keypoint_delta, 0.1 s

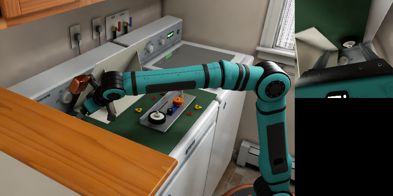R -218 660 993, -52 77 37, -58 0 -81, 93. Camera 743, 2 51 86, 100 -3 0

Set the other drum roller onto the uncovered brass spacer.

R437496513523505500507506512
